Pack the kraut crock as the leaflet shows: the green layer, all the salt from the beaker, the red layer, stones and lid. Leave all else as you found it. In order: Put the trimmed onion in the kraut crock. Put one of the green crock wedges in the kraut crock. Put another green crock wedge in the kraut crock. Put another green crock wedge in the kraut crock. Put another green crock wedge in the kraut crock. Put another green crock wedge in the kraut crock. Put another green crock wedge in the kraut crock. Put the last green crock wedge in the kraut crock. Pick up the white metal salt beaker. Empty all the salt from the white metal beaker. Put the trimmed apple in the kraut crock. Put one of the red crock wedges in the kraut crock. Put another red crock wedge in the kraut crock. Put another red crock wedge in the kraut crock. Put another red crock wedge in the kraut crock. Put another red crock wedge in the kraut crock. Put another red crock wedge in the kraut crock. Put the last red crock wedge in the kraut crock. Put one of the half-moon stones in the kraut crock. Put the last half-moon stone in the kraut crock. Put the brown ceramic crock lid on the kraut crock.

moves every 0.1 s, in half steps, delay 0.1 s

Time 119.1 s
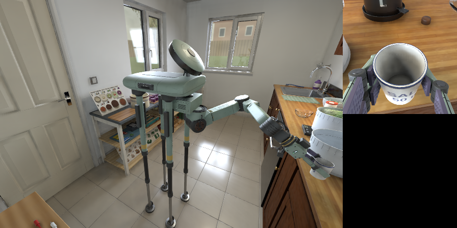C524 R664618360568550446438500422052e626590483

R612516475500494500500e516530461
R608522475500494500500e514526460
R599528476498494499500e513528458
R567540484
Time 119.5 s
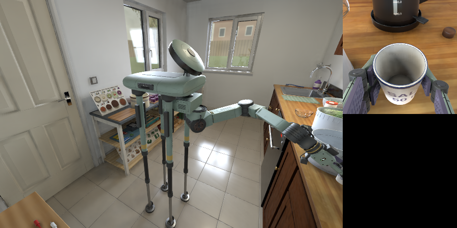C524 R687623354570551449441500419052e629596474

R535548493
R514544497
R503532499
R498516499
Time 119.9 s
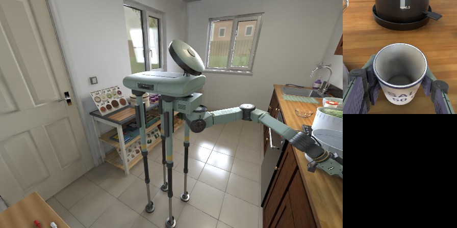C524 R692632353570550449442500419052e630602472

hold
R500502500
hold
R500502500500500500524
hold
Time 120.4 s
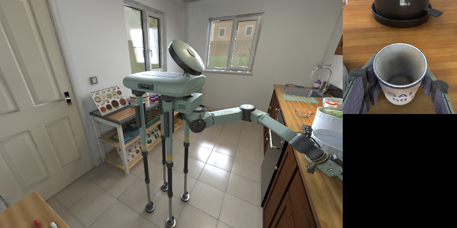C524 R691632353570550450442500419053e630602472

hold
hold
hold
hold
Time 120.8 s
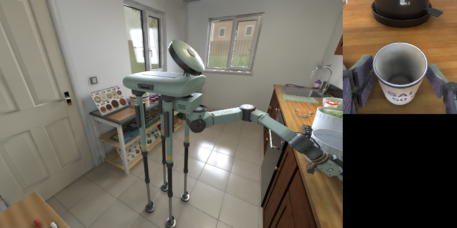C524 R692633353570550449442500419076e630602472

R497498503
R481494516
R460488529
R439480542
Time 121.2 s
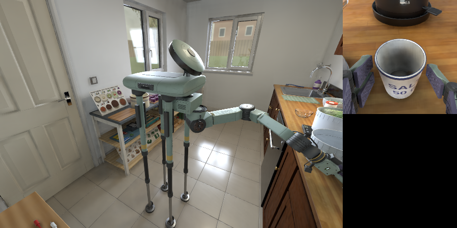C524 R687631356570550449442500419076e630601476

R427474552
R417462559
R417456559e476468559
R430460549e478474547
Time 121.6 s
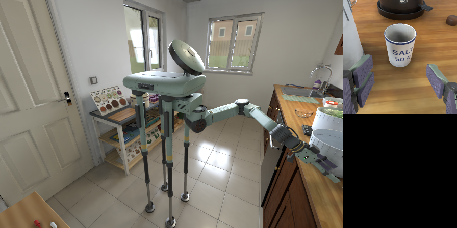C524 R670624368571549449442500419076e625595490

R457474532
R479486515502500501500
hold
hold
